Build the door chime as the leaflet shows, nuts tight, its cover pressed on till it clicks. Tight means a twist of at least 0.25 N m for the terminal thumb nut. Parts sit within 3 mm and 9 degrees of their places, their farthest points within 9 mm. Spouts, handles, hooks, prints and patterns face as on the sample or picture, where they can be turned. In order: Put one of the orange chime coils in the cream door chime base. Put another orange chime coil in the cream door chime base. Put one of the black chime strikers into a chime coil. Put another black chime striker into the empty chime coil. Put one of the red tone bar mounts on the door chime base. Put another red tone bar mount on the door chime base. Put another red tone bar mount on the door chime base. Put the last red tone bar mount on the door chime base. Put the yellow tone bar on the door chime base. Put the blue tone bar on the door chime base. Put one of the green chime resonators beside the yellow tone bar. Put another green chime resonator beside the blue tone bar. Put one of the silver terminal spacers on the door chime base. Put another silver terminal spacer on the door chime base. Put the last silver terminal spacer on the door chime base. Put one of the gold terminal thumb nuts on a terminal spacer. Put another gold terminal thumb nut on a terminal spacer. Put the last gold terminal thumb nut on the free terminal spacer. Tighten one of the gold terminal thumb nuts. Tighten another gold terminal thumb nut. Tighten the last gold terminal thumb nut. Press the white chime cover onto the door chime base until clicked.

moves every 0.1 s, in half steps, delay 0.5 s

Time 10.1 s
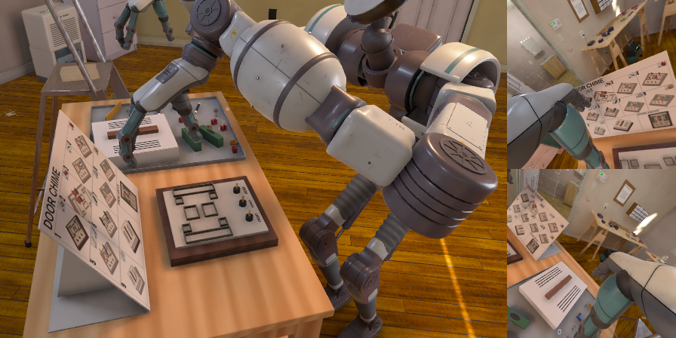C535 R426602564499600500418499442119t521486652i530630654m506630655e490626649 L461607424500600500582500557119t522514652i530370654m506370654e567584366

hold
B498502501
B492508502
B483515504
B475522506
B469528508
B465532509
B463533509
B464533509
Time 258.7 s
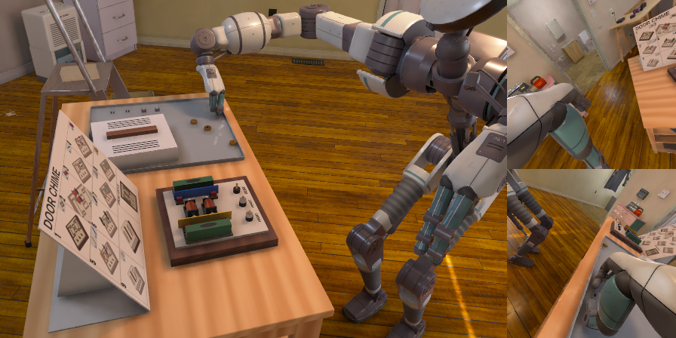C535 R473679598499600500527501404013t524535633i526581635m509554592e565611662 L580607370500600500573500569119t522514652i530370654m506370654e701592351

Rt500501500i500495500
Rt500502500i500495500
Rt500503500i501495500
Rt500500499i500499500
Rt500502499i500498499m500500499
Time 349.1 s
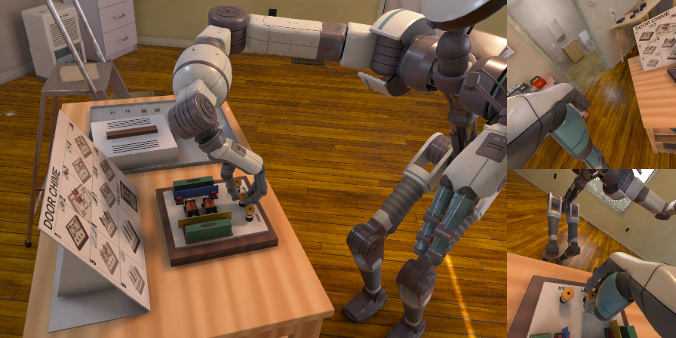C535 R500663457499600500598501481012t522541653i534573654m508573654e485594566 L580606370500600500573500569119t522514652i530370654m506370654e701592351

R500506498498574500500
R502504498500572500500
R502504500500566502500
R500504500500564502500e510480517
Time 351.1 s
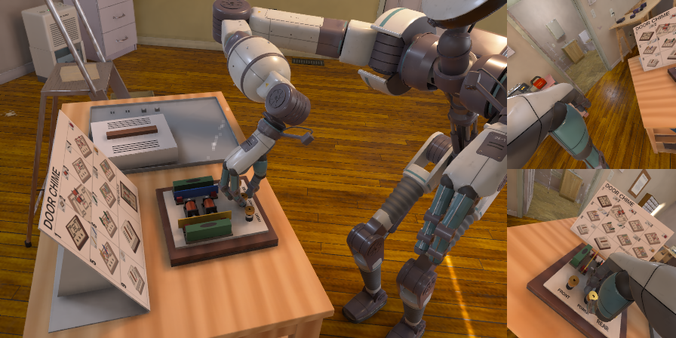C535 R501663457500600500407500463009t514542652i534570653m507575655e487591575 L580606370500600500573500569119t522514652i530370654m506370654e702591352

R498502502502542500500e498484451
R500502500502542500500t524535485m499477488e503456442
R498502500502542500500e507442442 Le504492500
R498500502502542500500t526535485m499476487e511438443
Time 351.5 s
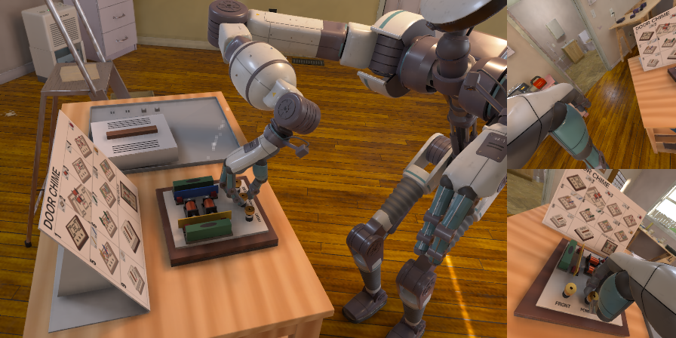C535 R501663456500600500400500496008t511544651i534568653m508576655e485589563 L580606370500600500573500569119t522514652i530370654m506370654e701592351

R498500502502542500500t527535484e510446451
R498500502502542500500t528535485m498475487e510458455
R498500502502530500500e508470467 Le498504500
Ri497493497m494471486
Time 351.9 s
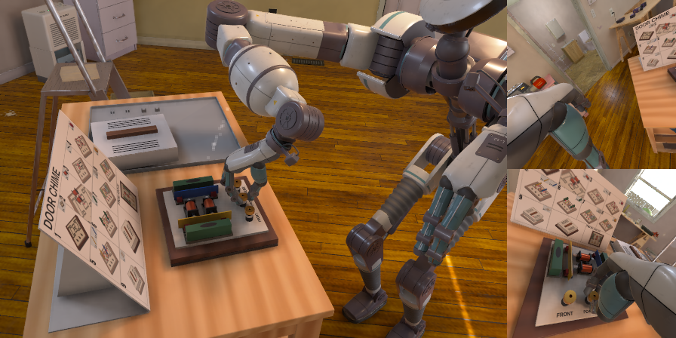C535 R501664456500600500403500524006t509545650i534567652m509577656e485585553 L580607370500600500573500569119t522514652i530370654m506370654e701592351

R505494505502504498500t495529486i497490496m493477490
Rt494528487
Ri498487495
Rt495525488i498488495m499482491
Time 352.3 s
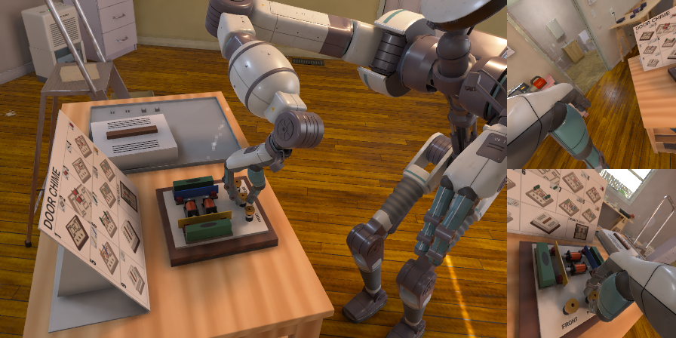C535 R500664455500600500414499551008t519543652i534564652m513579656e487574543 L580607370500600500573500569119t522514652i530370654m506370654e702591352

Rt493520492i499492497m498486493
R506486501t492503499i500503500m499497497
Rt489487502i501512502m499507499
Rt489483502i501514502m499509499
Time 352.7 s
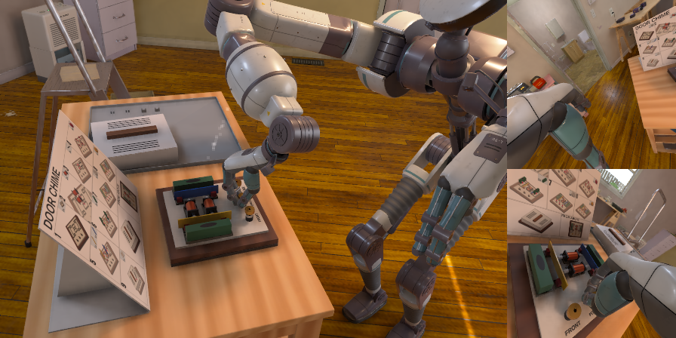C535 R499665456500600501418500557000t533551650i532566652m509572655e487573540 L579607370500600500573500569119t522514652i530370654m506370654e701592351

Rt487481503i501512502m499508499
Rt489486501
Rt496496500i500502500m500501500
Rt500501500m500499500
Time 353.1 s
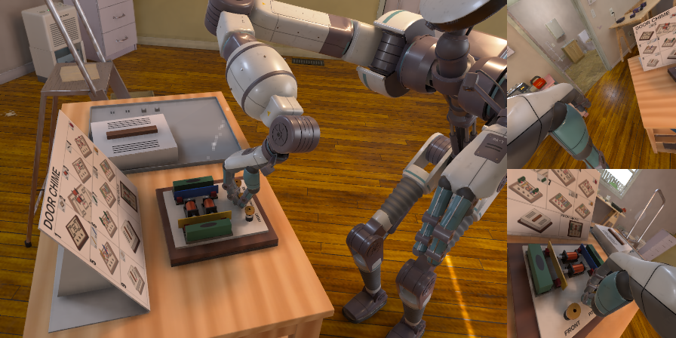C535 R500665456500600502418499557000t533551651i533568653m510574656e487573540 L579607370500600500573500569119t522514652i530370654m506370654e701592351

R500498500t502504500
R500488500t502503500
R502478500
R500470500
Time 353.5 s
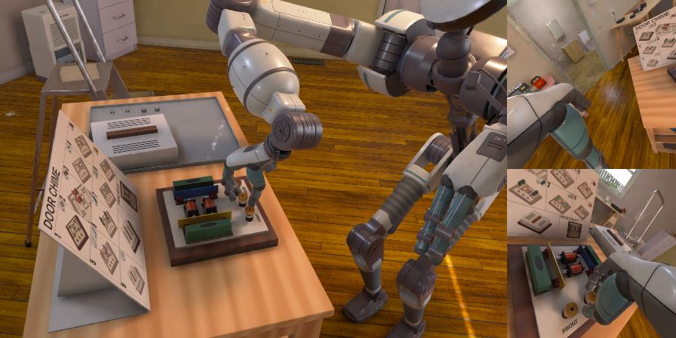C535 R500663456500600502418499557031t519531653i534582655m509583654e488572541 L580606371500600500573500569119t522514652i530370654m506370654e701592351

R500470500
hold
R500494500
hold
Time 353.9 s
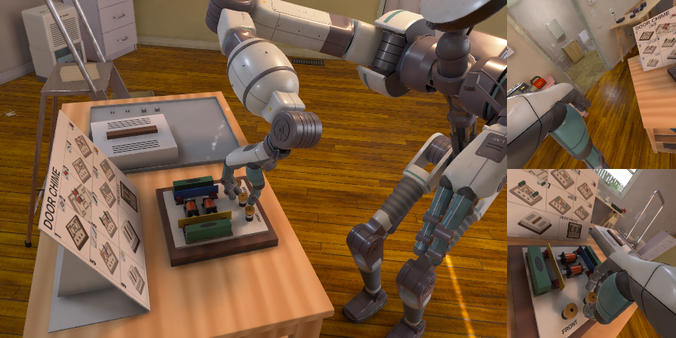C535 R500662456500600502418499557027t521534653i534582655m509582654e488572541 L580607370500600500573500569119t522514652i530370654m506370654e701592351

hold
R500498500498488500500e503490508
R500496500498474502500
R502494502500466502500
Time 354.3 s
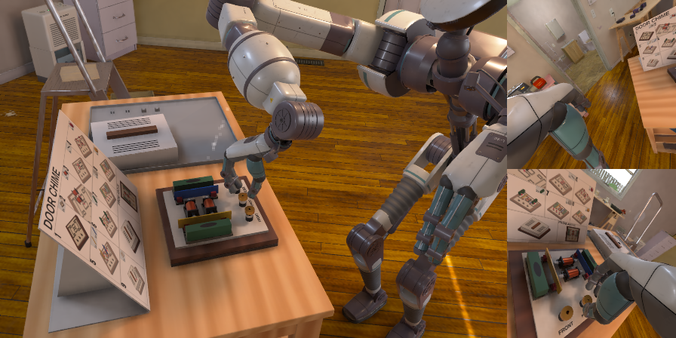C535 R500657456500600502418499557027t521534653i534582655m509582654e488570542 L580607370500600500573500569119t522514652i530370654m506370654e701592351

R501496504500466500500
R500498502498468500500
R500500502498468500500
R500502502498466500500e501496538
R500500502498466500500
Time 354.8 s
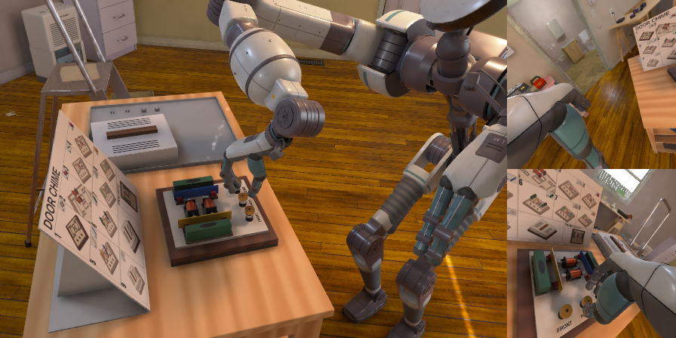C535 R500656456500600501413499549027t521534653i534582655m509582654e488568544 L580607370500600500573500569119t522514652i530370654m506370654e701592351

R502500502498466500500
R502500502498468500500
R500502502498468500500
R500504500498470500500e503502539
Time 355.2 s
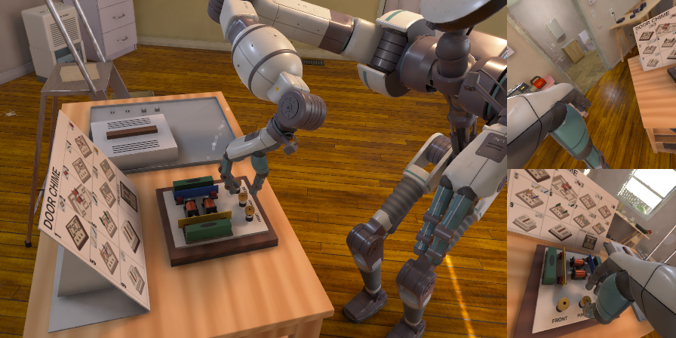C535 R500656456499600501403499523027t521534653i534582655m509582654e488568551 L580607370500600500573500569119t522514652i530370654m506370654e701592351

R500504502498480500500
hold
hold
hold
